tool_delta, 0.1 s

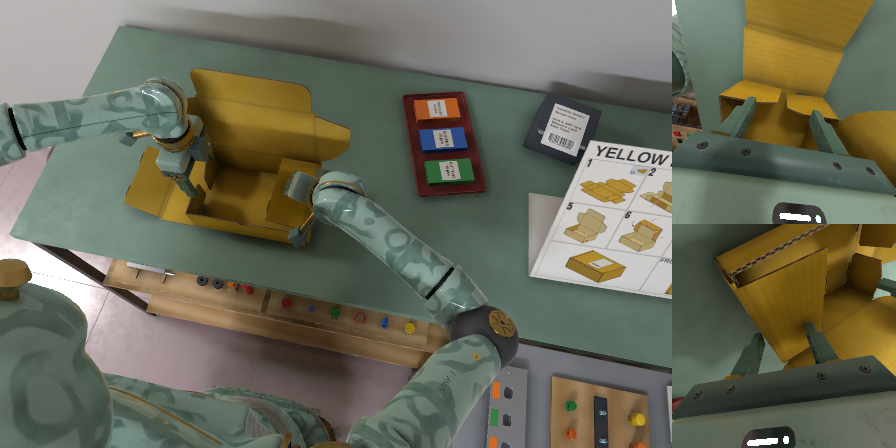R -58 819 429, -32 81 49, -87 -46 19, 57. L -273 817 469, 4 100 -3, 20 2 98, 75. Base. Camera 903, 0 92 40, 100 0 0

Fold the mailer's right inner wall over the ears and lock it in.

R500503503499500500499 L502500512502500499501 B500500500
